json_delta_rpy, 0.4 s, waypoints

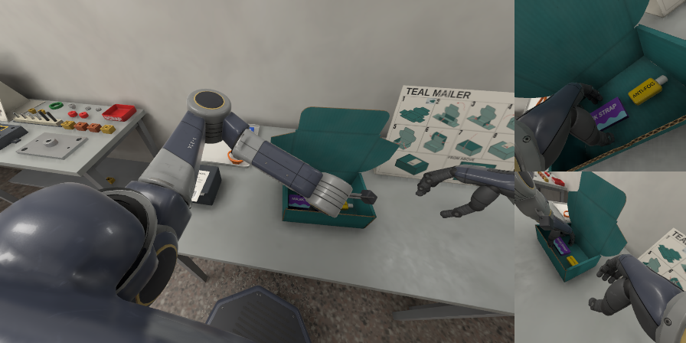R 494 -238 152, -15 23 -96, 61 78 9, 46, tips 15 16 124, 21 77 125, 4 77 125, -12 77 122, -28 80 109. L 452 28 21, 0 0 -100, -93 -37 0, 71, tips 14 -4 125, 23 -90 125, 7 -90 126, -10 -40 63, -22 -39 57. Base. Head 27 49. Camera 103 34 525, 58 30 -76, 45 -89 0

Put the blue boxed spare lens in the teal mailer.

{"right": {"position": {"x": -0.1, "y": 0.0, "z": 0.0}, "rotation": {"roll": 0.0, "pitch": -0.1, "yaw": 0.0}, "thumb": {"thumb_x": -0.1, "thumb_y": 0.0, "thumb_z": 0.0}, "index": {"index_x": 0.0, "index_y": -0.1, "index_z": 0.0}, "middle": {"middle_x": 0.0, "middle_y": -0.1, "middle_z": 0.0}, "little": {"little_x": 0.0, "little_y": -0.5, "little_z": 0.0}}, "left": {"position": {"x": 1.1, "y": 8.7, "z": 77.6}, "thumb": {"thumb_x": 0.1, "thumb_y": -0.1, "thumb_z": 0.0}, "index": {"index_x": -0.1, "index_y": -0.1, "index_z": -0.1}, "middle": {"middle_x": 0.0, "middle_y": -0.2, "middle_z": 0.0}, "ring": {"ring_x": 0.0, "ring_y": 0.0, "ring_z": 2.9}, "little": {"little_x": 0.5, "little_y": 0.1, "little_z": 3.0}}, "base": {"forward": -0.1, "left": -0.2, "turn_left": 0.0}, "head": {"pan": -0.1, "tilt": 0.0}}
